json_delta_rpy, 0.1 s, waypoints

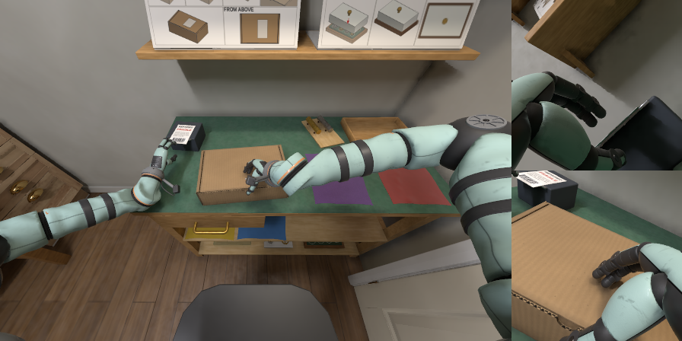R 454 24 104, -5 47 -88, 99 10 0, 66, tips 13 0 105, 18 79 106, 4 79 105. L 614 309 76, 86 -8 -50, -50 5 -87, 36, tips 13 -15 104, 18 -64 105, 4 -64 105. Base. Head 0 43. Camera 154 1 537, 62 0 -79, 0 -100 0

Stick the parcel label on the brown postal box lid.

{"right": {"position": {"x": 0.0, "y": -0.2, "z": -2.4}, "rotation": {"roll": -0.1, "pitch": -0.6, "yaw": 0.0}, "thumb": {"thumb_x": 0.3, "thumb_y": -0.3, "thumb_z": 0.0}, "index": {"index_x": -0.1, "index_y": 0.2, "index_z": -0.1}, "middle": {"middle_x": 0.0, "middle_y": 0.2, "middle_z": 0.0}}, "left": {"position": {"x": 0.0, "y": 0.1, "z": 0.1}, "rotation": {"roll": 0.4, "pitch": 0.2, "yaw": -0.5}, "thumb": {"thumb_x": -0.2, "thumb_y": -0.4, "thumb_z": 0.1}, "index": {"index_x": 0.0, "index_y": -0.3, "index_z": 0.0}, "middle": {"middle_x": 0.0, "middle_y": 0.1, "middle_z": 0.0}}, "base": {"forward": 0.0, "left": -0.8, "turn_left": 0.0}, "head": {"pan": -0.1, "tilt": 0.0}}
